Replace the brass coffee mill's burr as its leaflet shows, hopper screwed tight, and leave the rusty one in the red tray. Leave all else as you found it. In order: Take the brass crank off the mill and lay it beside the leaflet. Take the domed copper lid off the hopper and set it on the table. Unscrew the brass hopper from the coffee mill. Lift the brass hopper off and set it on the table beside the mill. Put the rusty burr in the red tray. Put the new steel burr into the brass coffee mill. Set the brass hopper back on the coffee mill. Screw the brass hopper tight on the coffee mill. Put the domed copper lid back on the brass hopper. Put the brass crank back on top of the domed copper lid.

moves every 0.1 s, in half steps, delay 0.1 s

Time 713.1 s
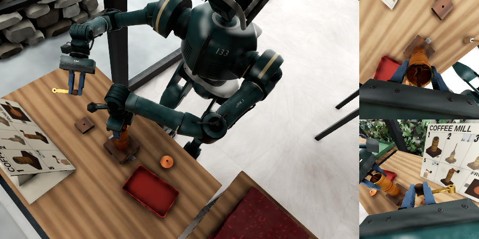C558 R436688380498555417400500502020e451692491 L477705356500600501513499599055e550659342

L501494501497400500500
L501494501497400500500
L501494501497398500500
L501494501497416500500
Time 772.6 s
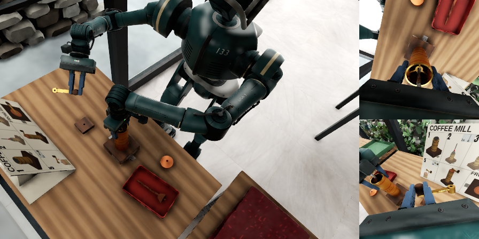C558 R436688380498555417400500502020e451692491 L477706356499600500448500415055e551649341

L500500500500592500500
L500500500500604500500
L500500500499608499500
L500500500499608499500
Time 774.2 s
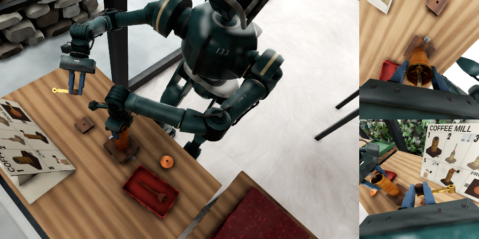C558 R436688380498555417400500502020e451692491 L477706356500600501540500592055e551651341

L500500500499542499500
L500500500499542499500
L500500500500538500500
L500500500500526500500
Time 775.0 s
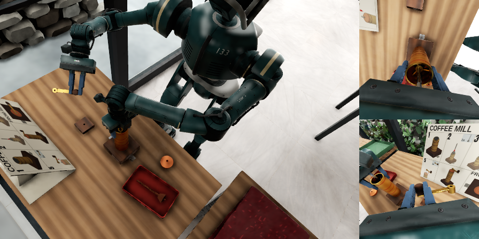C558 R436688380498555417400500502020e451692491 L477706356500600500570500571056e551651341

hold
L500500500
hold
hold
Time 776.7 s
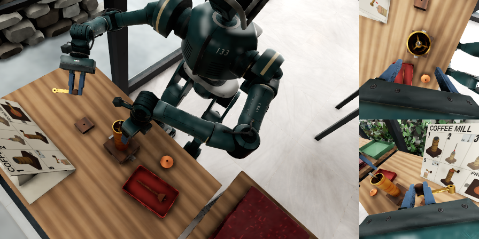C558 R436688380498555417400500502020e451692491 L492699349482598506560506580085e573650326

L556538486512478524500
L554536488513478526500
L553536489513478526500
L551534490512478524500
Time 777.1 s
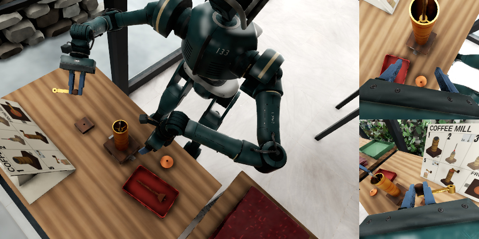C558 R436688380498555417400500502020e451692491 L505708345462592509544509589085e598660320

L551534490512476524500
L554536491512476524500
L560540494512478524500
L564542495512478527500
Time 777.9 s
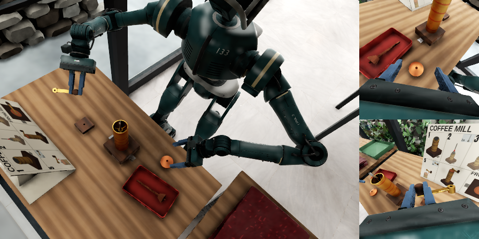C558 R436688380498555417400500502020e451692491 L532726342427569503508503600085e644670333

L504534502504492507500
L491524503503496506500
L490512501
L497504500500498500500
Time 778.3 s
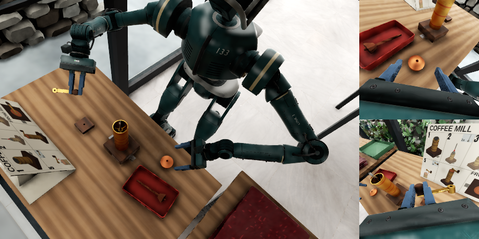C558 R436688380498555417400500502020e451692491 L534734342422563501501500600085e647674336

hold
L500500500
hold
hold
L494506497
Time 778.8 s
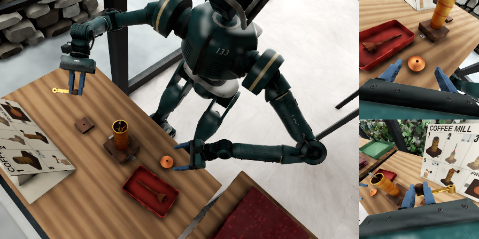C558 R436688380498555417400500502020e451692491 L534735342422563500500500600085e646675336

L487512495
L479520495
L473526495500498500500
L472528496
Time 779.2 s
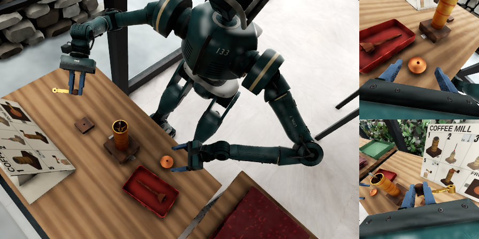C558 R436688380498555417400500502020e451692491 L531737341422563500500500600085e644677335

L475526496
L480520499
L486514500
hold
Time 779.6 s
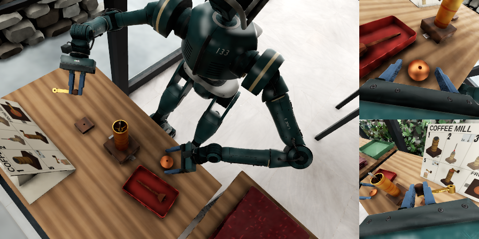C558 R436688380498555417400500502020e451692491 L525743341422563500500500600085e638683335

hold
L499500501500500500460
L499500501500500500460
L500500500500500500460
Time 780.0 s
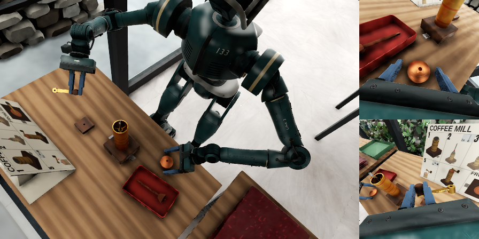C558 R436688380498555417400500502020e451692491 L524744341422563500499500600084e637684335

L500500500500500500460
L500500500500500500460
L500500500500500500460
L500500500500500500490
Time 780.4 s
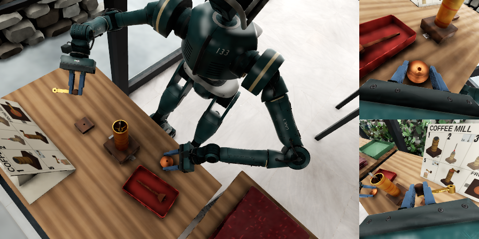C558 R436688380498555417400500502020e451692491 L524744341422563500499500600054e637684335

L500500500500500500490
L500500500500500500490
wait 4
L500488500e500488492
L500474500
L494454503500502500500
L490438507500504500500
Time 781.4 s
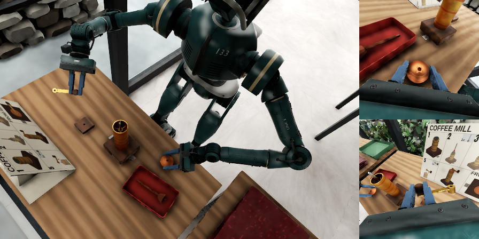C558 R436688380498555417400500502020e451693491 L524741341422563500499500600053e637682333

L477424511500506500500
L466416516500508500500
L455414520500510500500
L451416518500510500500e450474473
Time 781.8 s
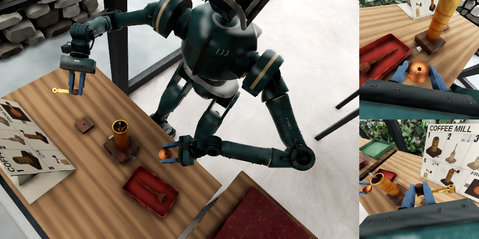C558 R436688380498555417400500502020e451693491 L519725343422563503504500600053e635677330

L448418518500510500500e444472473
L447420519500510500500e439474475
L443422521499512501500
L440424518499512501500
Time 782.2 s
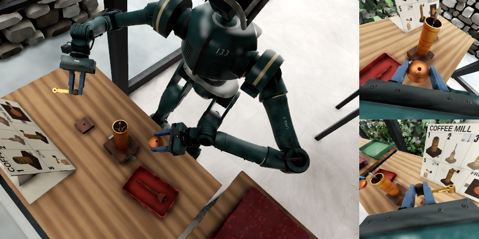C558 R436688380498555417400500502020e451693491 L508706348423563509511500599053e623671324

L437426518500510500500
L436426519500510500500
L433430516499510501500
L430438513499508501500
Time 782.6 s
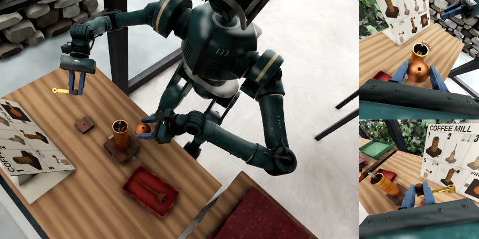C558 R436688380498555417400500502020e451693491 L493689352424563516520500598053e606665321

L433450513500506500500e426470503
L442468511500504500500e438474506
L459492506
L473512503499502501500
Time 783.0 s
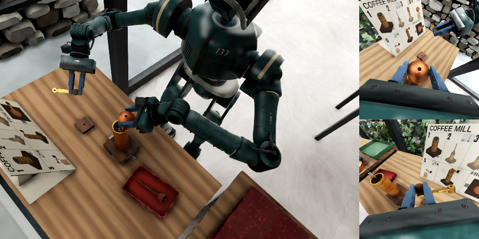C558 R436688380498555417400500502020e451693491 L479678355425563520525500597053e590659321

L486520500
L494522500
L500514500
L501504501
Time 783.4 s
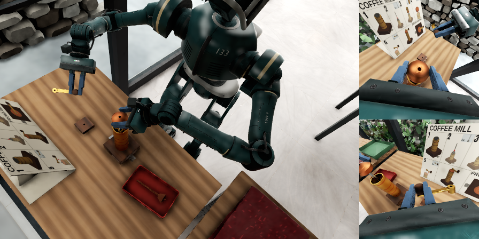C558 R436688380498555417400500502020e451693491 L475682355425563520526501597053e586661322

hold
hold
L497502500503500500500
hold
L499506501
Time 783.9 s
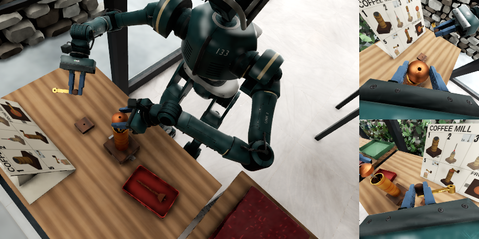C558 R436688380498555417400500502020e451693491 L475683355425563520526500597053e586662322

L499510501501500501500
L500516500
L501522499
L501528501
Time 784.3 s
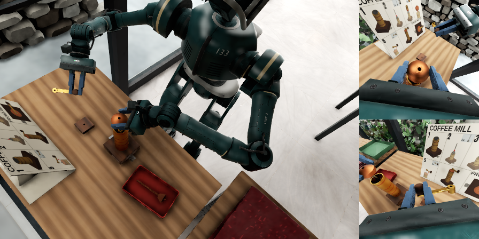C558 R436688380498555417400500502020e451693491 L474685355424562521526499597053e587663322

L500530500
L500524500
L500514500
L500506500
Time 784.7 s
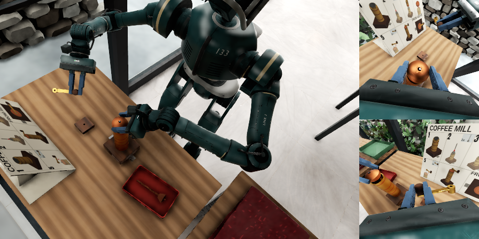C558 R436688380498555417400500502020e451693491 L474691356424562521526499597053e587666323

hold
hold
L501502501
L503504500
L501506499
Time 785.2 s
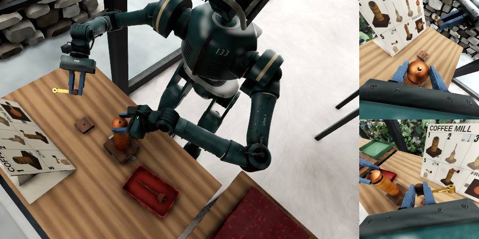C558 R436688380498555417400500502020e451693491 L475692356424562521526499597053e587667323

L500508500
L500508500
L500506500
L500506500
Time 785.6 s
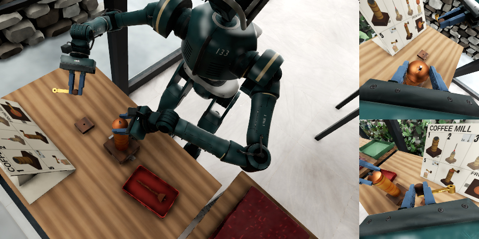C558 R436688380498555417400500502020e451693491 L475694356424562521526499597053e588668323

L500506500
hold
hold
L500502500500500500527
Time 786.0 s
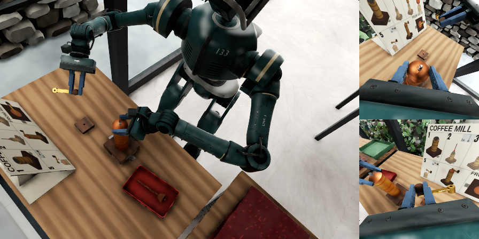C558 R436688380498555417400500502020e451693491 L475695356424562521526499597053e588668323

hold
hold
hold
hold
